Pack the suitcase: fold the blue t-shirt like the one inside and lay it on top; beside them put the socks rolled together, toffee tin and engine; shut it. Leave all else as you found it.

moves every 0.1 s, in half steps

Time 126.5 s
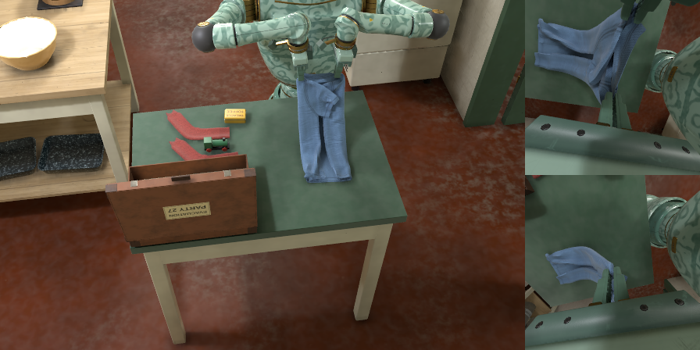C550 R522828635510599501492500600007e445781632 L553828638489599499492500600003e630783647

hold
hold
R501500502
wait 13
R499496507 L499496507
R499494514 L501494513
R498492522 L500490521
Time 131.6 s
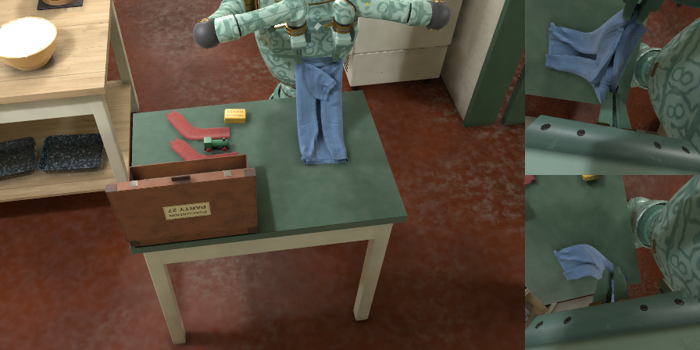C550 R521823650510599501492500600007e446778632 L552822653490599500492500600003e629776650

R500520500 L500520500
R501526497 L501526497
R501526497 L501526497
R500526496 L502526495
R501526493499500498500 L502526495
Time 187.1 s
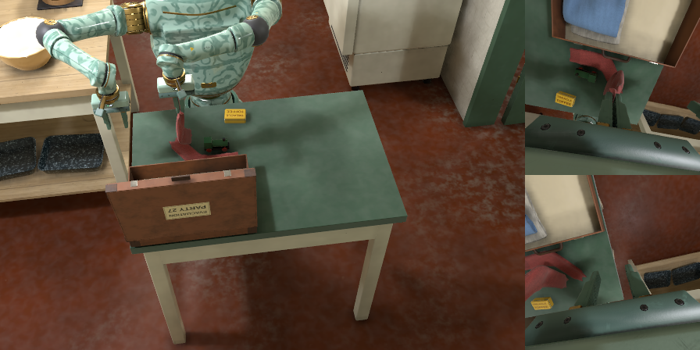C550 R371834584500600500401500487045e320780635 L423824592500600500401500487003e484775631

L504500482
hold
hold
hold
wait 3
L486504496499500503500
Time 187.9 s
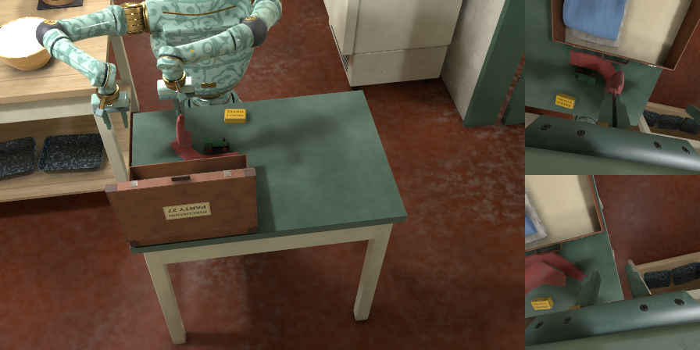C550 R371834584500600500401500487045e320780635 L423825590500600500401500487003e483776630

L474510489498500508500
L468516488497500511500
L473518488498500513500
L478520489498498513500
L484524491498498513500
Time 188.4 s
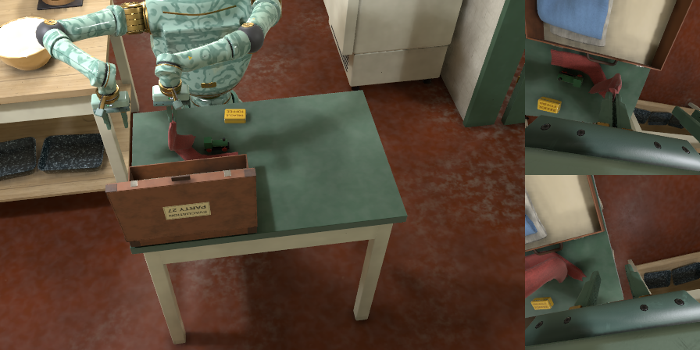C550 R371834584500600500401500487045e320780635 L415830587490599499401490486003e480781629

L492528493499498510500
L503530496
L513534499499500503500
L521538500
L528540501
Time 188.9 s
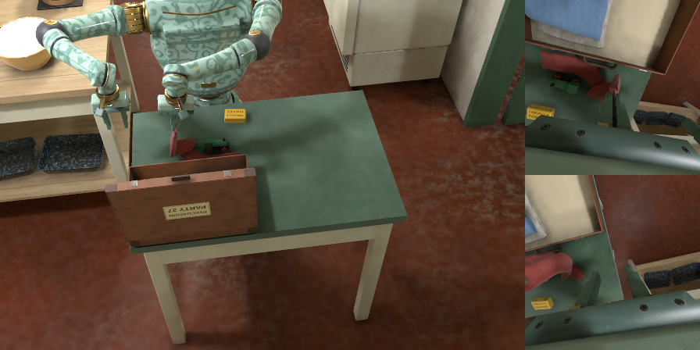C550 R371834584500600500401500487045e320780635 L418839585486599498402486486003e485787627

L530542502
L530540504499500503500
L531538506500500504500
L534534504499500507500
L537534505499500507500
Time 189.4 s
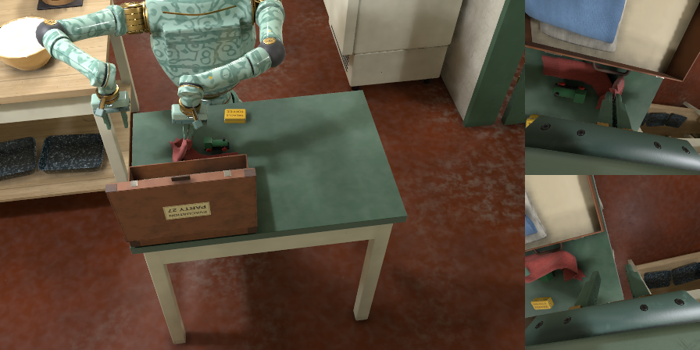C550 R371834584500600500401500487045e320780635 L426850586482598497403482486003e497793626

L540534506499500507500
L540534506
L540532506498500505500
L540532506499500507500
L540534506499500507500
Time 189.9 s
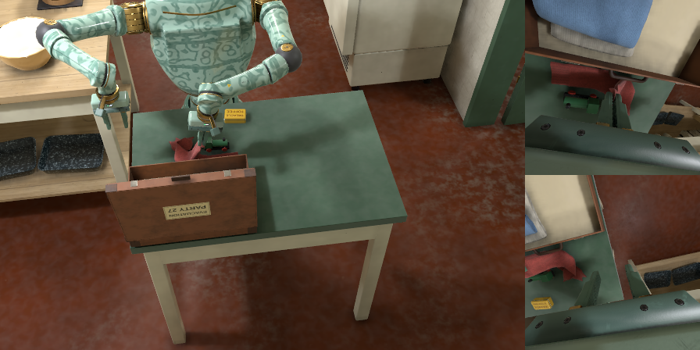C550 R371834584500600500401500487045e320780635 L437859587476597497404476486003e510800627

L538532507499500507500
L538532507499502507500
L537530505500500509500
L534530504500500509500
L532530505498500508500
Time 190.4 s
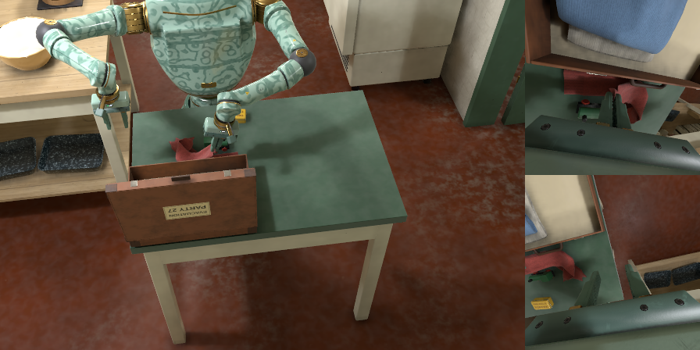C550 R371834584500600500401500487045e320780635 L447868588469595496406469486003e522807631

L531528506498500508500
L531526506499500507500
L530526504499500507500
L528524505499500507500
L525524504
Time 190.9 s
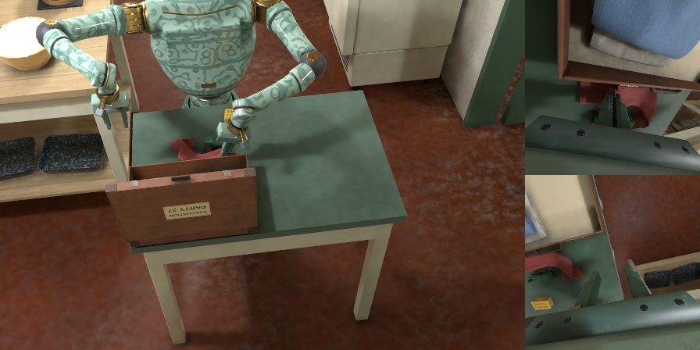C550 R371834584500600500401500487045e320780635 L455875589463593495408463487003e531814636

L523522504
L521520505
L518518504
L511510503
L505502502
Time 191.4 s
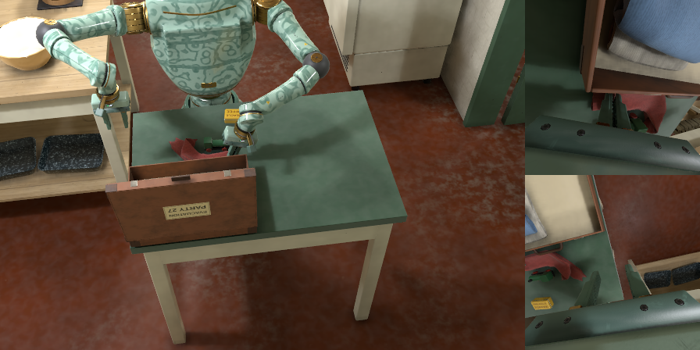C550 R371834584500600500401500487045e320780635 L459880590463593495408463487003e535817639

hold
hold
L503498501500500500510
L505498502499500503521
L508496502
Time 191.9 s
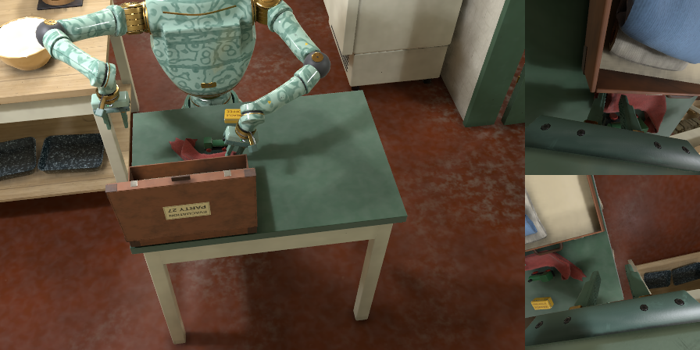C550 R371834584500600500401500487045e320780635 L460880590462592495408462487024e535817639

L511494503
L521482505499500503500
L529468507499498507503
L530462509500498512500
L527462508502496512500
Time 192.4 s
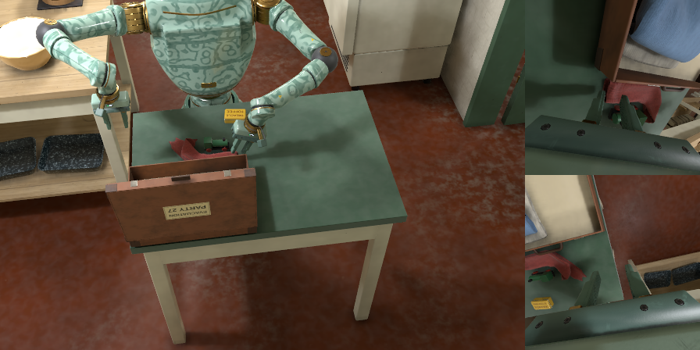C550 R371834585500600500401500487045e320780635 L467873591457590494411456486027e542815644

L524464507508492514500
R501498502 L522464506510488515503
R511498503 L521464509510486515500
R523500505 L521464509510484515500
R532502505 L521464509511484517500
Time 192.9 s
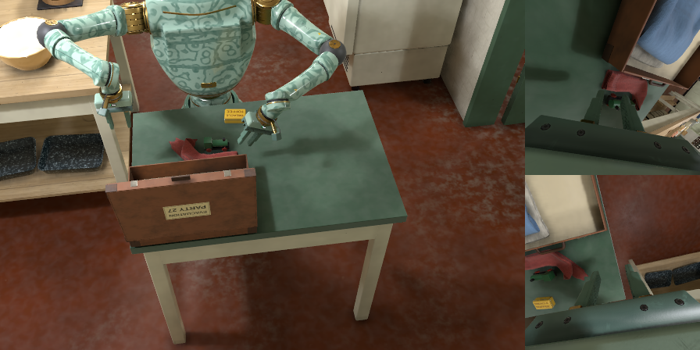C550 R374834585500600500401500487045e321780634 L473863593445584496421447471030e549813650

R537502505 L518464508512484518500
R542502506 L518464508514482517500
R545502507 L518464508514482517504
R550504507e528492480 L519464510512482518500
R555506509 L516464509513482520504
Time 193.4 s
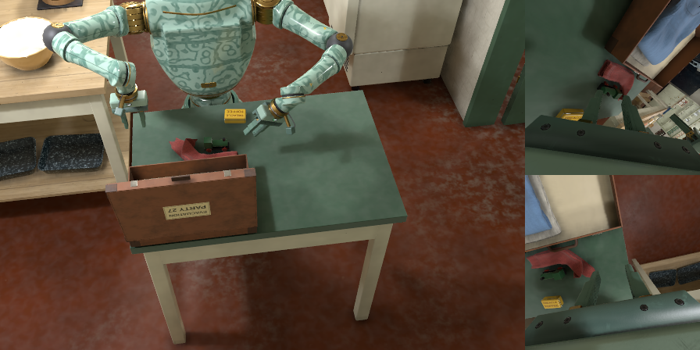C550 R386835586500600500401500487045e327779629 L478854595433574495437439452036e556812657

R559506508 L515464510515482519500
R561508507 L514466508515480519500
R563508507 L516464507513480520500
R567508509 L516462507514480522503
R568510508 L513462507516482521500
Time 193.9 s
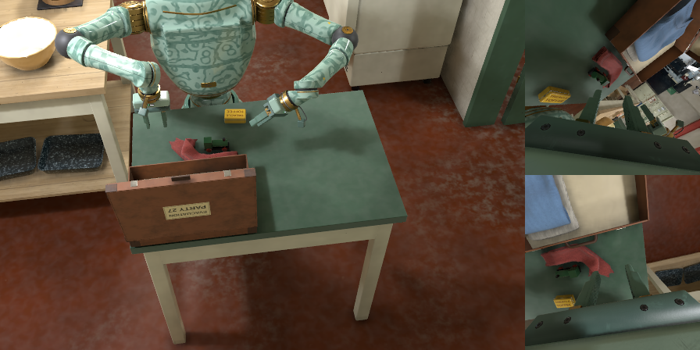C550 R404838588500600500401500487045e339778622 L482844598421561491459437434039e561811665

R570512507 L513462507518484520500
R571512509 L514462504520488521500
R574514510498500501500 L514462504523490521500
R576514509 L514462504523492521500
R576514506 L514462504523492521500e503512510
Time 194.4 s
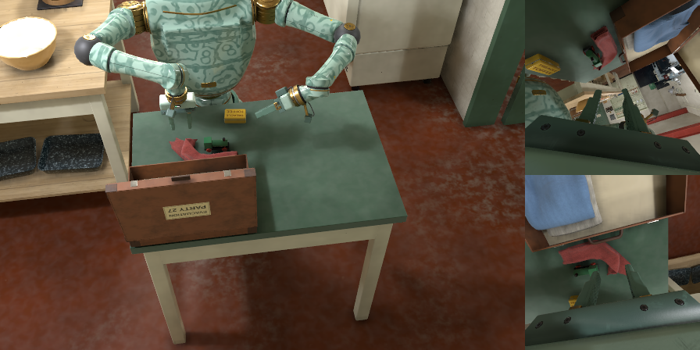C550 R424842590499600500401499487045e355780615 L486834599412546493479446418039e563810669

R581516506 L512464505523492521500e500530509
R581518506 L510466506522492520503e495546507
R580518504 L509466504520494521500e491554505
R577518503 L509466504520494521500e489556504
R571522504 L509468504522494520500e486554503
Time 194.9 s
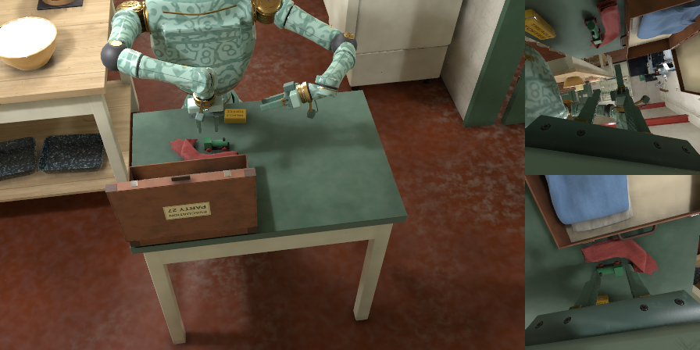C550 R445847591499600500401499487045e375784612 L489825600405530495493462408042e562822671

R564524504 L508468502521492518500e483550502
R555526504 L506468503520492519500e483546502
R545526503 L506470503520494519500e485540501
R535528501 L508472502519494517500e485534501
R528532501499498498497 L505472502518494515500e486530503
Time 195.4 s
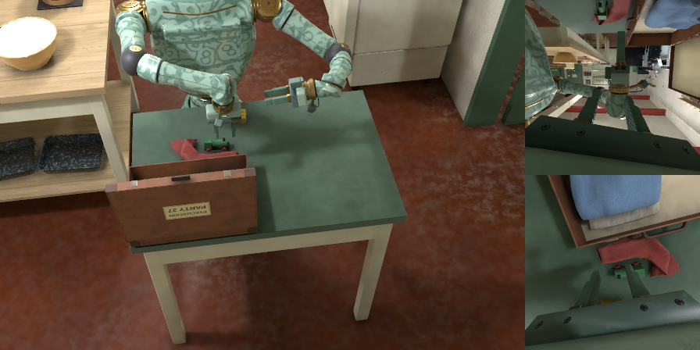C550 R458855591499600500401499487045e389789613 L491817600401515492505480402042e557833671

R524536503 L504474503516494516500e488526502
R520540503500500500500 L504476503516494516500e490522503
R514540501 L504478503515496515500e493518504
R512538500 L504478503514496513503e493514504
R510536501 L501480502513496511500e493514504
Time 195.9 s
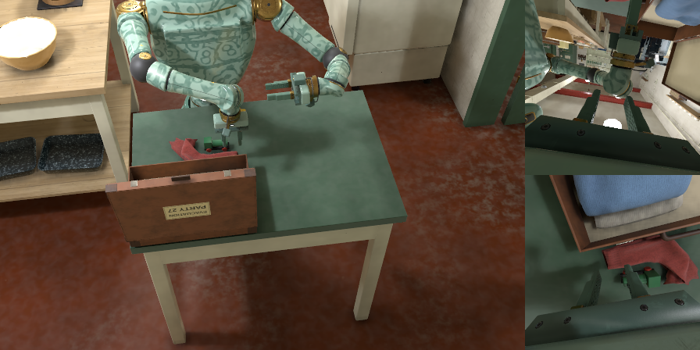C550 R462865592499600500401499487042e395796613 L493811600401503489511495401045e555838672

R507528501 L501482502510496510500e496512505
R504518503 L501488502507498508500e497508504
R500504500
hold
hold
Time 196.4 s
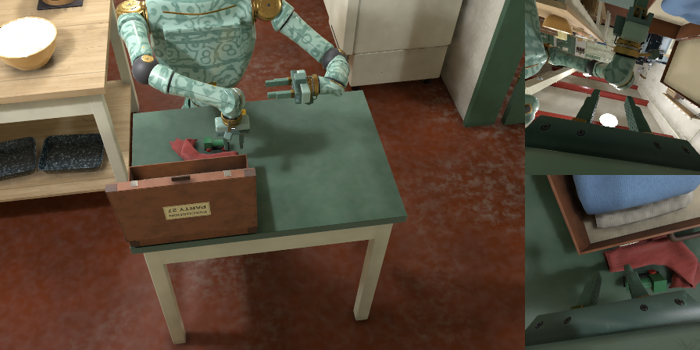C550 R463869592499600500401499487042e396799613 L493809600401499488512500401045e554840673

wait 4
L498500501
L496498502
hold
hold
hold
R501506502
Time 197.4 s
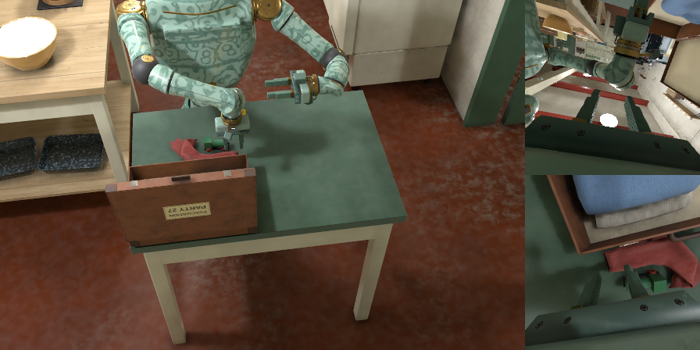C550 R463869592499600500401499487042e396799613 L492809601401499488512500401045e554840673

R501512502498500501500
R499518503499500503500
R498522501500500504500
R500526500500500504500
R501526502497500504500
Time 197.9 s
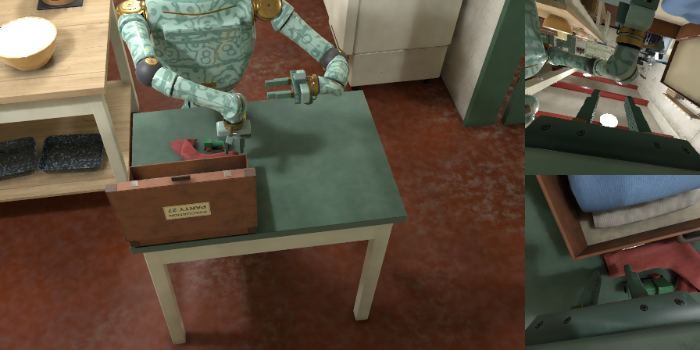C550 R463875592496600500401496487042e399802614 L492809601401499488512500401045e554840673

R501526502497500504500
R501524502499500503500
R501520502499500503500
R498516501499500503500
hold
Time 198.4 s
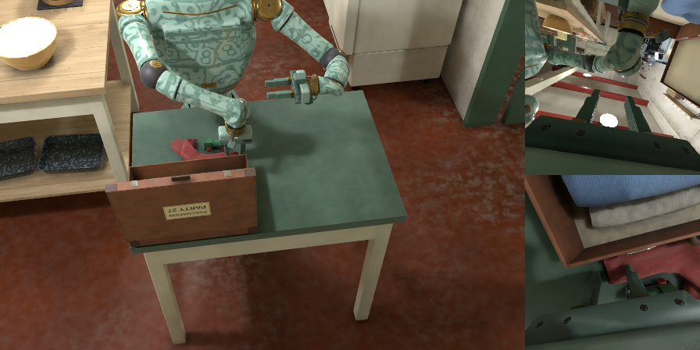C550 R463881592493600499401493487042e401805615 L492809601401499488512500401045e554840673

hold
R501498502
hold
R500500500
R500506500
R500510500
R498512501
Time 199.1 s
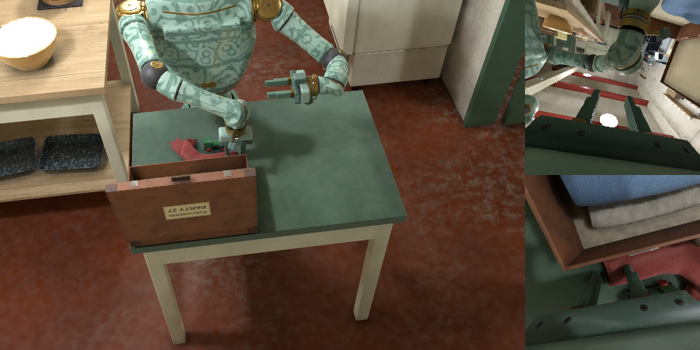C550 R463882592493600499401493487042e402806615 L492809601401499488512500401045e554840673

R498512501
R499510503
R501508502
R500506500
R498506501
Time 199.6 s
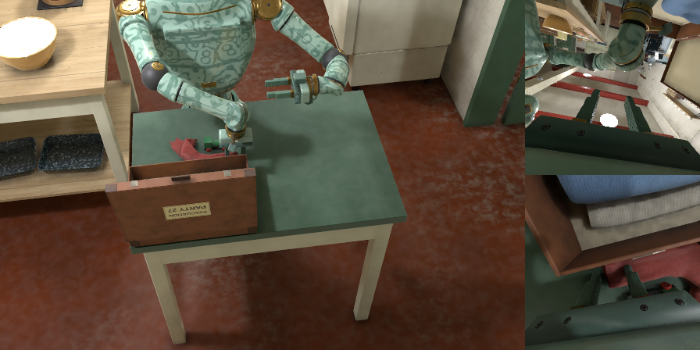C550 R463884592493600499401493487042e402808616 L492809601401499488512500401045e554840673

hold
L500500500
hold
R498506501501500502494
hold
R496504500500500500489
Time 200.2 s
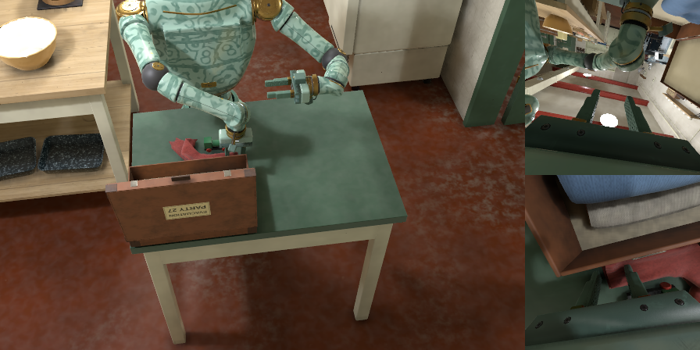C550 R463884592493600499401493487042e402808616 L492809601401499488512500401045e554840673

hold
R493504499500500500484
R496504500
R496506500500500500493
R496504500
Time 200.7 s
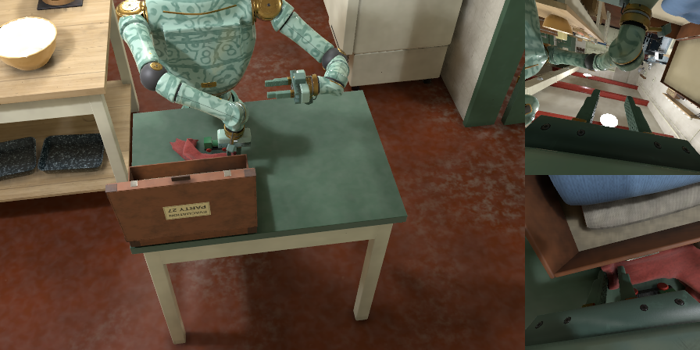C550 R462884592493600499401493487019e401808615 L492809601401499488512500401045e554840673

R496504500500500500495 L500500500
R496506500
R496506500500500500495
R494504501
R496506500502500499496
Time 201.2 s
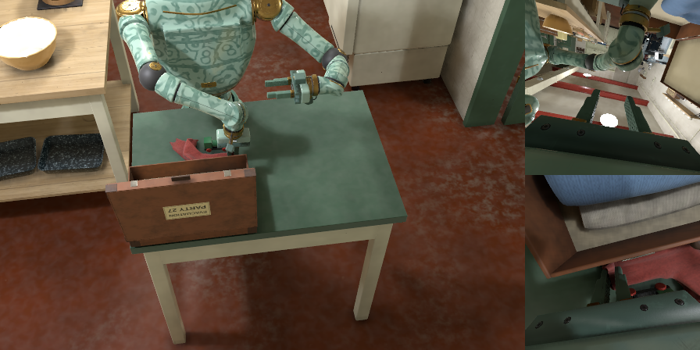C550 R461884592493600499401493487007e400807615 L492809601401499488512500401045e554840673

R495506498
R493506499
R493506499
R493504499
hold
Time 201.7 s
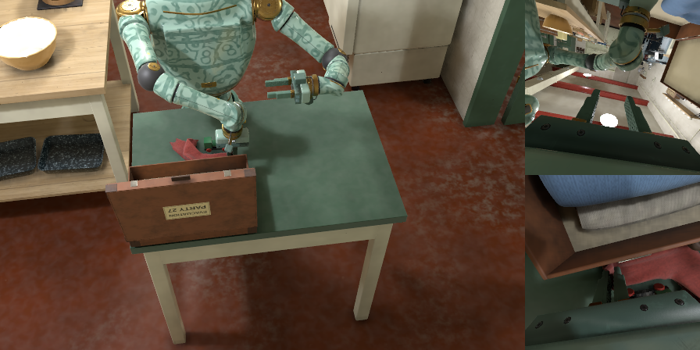C550 R460884592493600500401493487006e399807615 L493809601401499488512500401045e554840673

R496506500
hold
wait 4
R488484500499500498500
R480464502500500496500
R478450501500500496500
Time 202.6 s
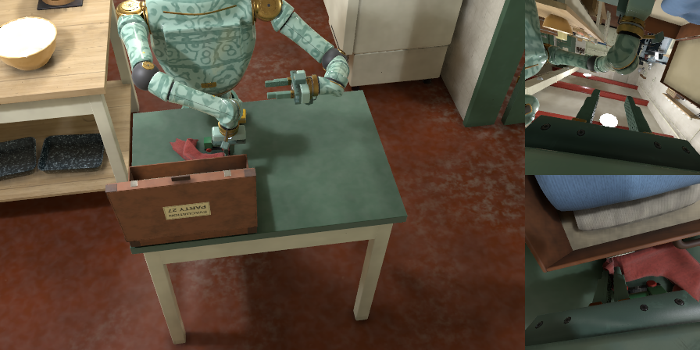C550 R458879592495600499401495487006e395805613 L492809600401499488512500401045e554840673

R476446502502500495500
R476444502502500495500
R471446502502500495500
R467446502
R464446501
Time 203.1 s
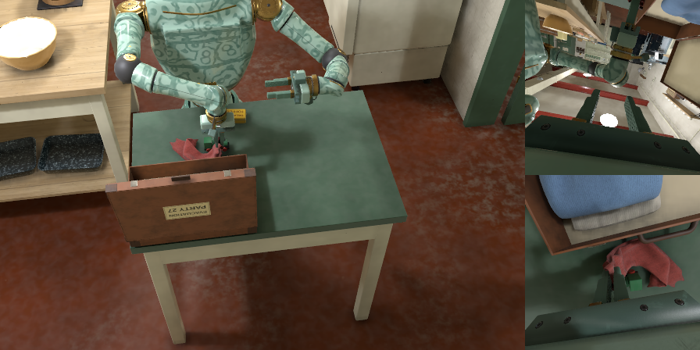C550 R451866592500600499401500487006e384795611 L492809601401499488512500401045e554840673

R459448500500502500500
R454448500
R450448500
R447446499
R447444499
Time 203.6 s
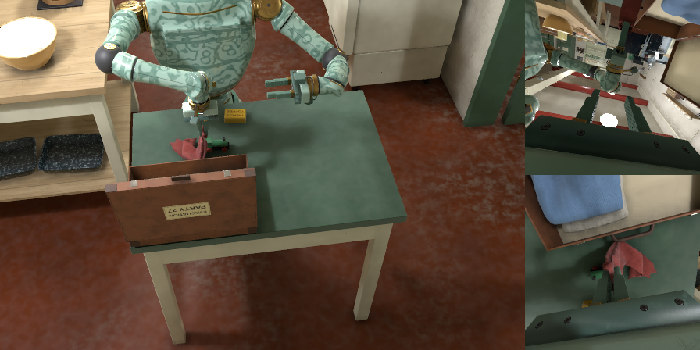C550 R437850592500600499401500488006e370786612 L492809601401499488512500401045e554840673

R450442500
R454438500500502500500
R459432500503508501500
R462422501501512502500
R464418501500516500500
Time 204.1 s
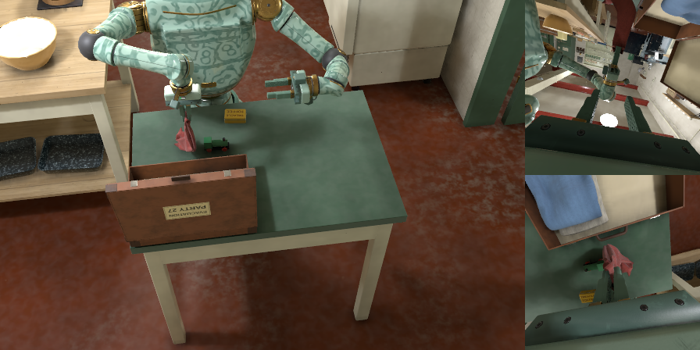C550 R426831591500600499400500494006e359775616 L492809600401499488512500401045e554840673

R469420501500516500500
R476426502501518502500
R487438501501522502500
R496452502500526500500
R504460503500528500500
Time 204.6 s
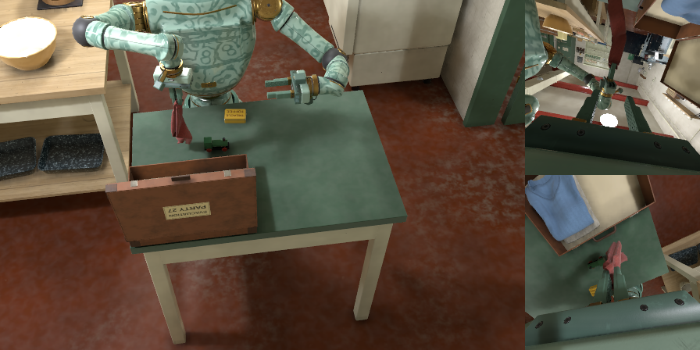C550 R422815591500600499401500514006e356766621 L492809601401499488512500401045e554840673

R505462502500530500500
R508468502500530500500
R511470503500532500500
R513472502500532500490
R513472502500530500500
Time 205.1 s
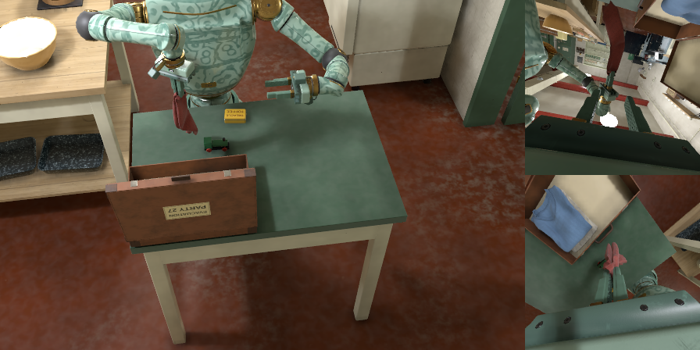C550 R424806592500600500409500542005e360762622 L492809601401499488512500401045e554840673

R514474504500530500500
R514476504500530500500
R515480503498530501500
R515480503498530501500
R515480503499530498500
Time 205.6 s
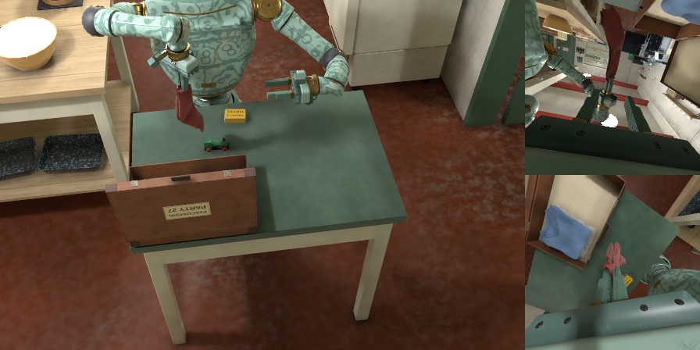C550 R428800592499600500425500566005e365759623 L492809601401499488512500401045e554840673

R515482503499528498500
R514484504500528500500
R514484504500528500500
R515484503500528500500
R515484503500526500500
